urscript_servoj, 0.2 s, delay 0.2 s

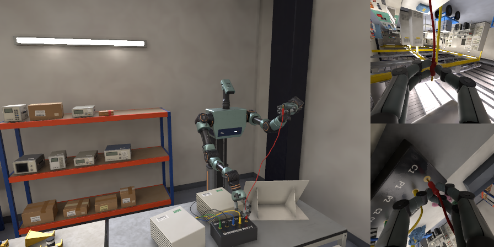R joints 36 2 55 9 -59 -51, 723 -234 134, 52 10 -85, 55 72 42, 0, tips 0 -6 144, 12 14 147, -12 0 142. L joints 79 -6 55 59 -70 -128, 755 -24 753, 50 -86 -9, 87 50 0, 6, tips 0 13 144, 12 -10 146, -12 -10 145. Torso joints 916. Base. Camera 1751 -940 939, -93 31 -19, 32 95 -2
servoj([0.6241, 0.0339, 0.9573, 0.1505, -1.0359, -0.8947]) # right
rq_move(255) # right
set_thumb([0.000, -0.006, 0.144]) # right
set_index([0.012, 0.014, 0.147]) # right
set_middle([-0.012, 0.000, 0.142]) # right
servoj([1.3859, -0.1128, 0.9641, 1.0248, -1.2165, -2.2413]) # left
rq_move(244) # left
set_thumb([0.000, 0.013, 0.144]) # left
set_index([0.012, -0.010, 0.146]) # left
set_middle([-0.012, -0.010, 0.145]) # left
set_torso([0.916])
set_base([0.000, 0.000, 0.0000])

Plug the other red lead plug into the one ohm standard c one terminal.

servoj([0.6285, 0.0335, 0.9162, 0.1535, -0.9995, -0.9011]) # right
set_thumb([0.000, 0.015, 0.131]) # right
set_index([0.012, -0.008, 0.137]) # right
set_middle([-0.012, -0.008, 0.138]) # right
servoj([1.3878, -0.1128, 0.9584, 1.0260, -1.2147, -2.2443]) # left
rq_move(255) # left
set_thumb([0.000, -0.008, 0.133]) # left
set_index([0.012, 0.011, 0.135]) # left
set_middle([-0.012, 0.009, 0.136]) # left
set_base([0.000, 0.000, 0.0002])
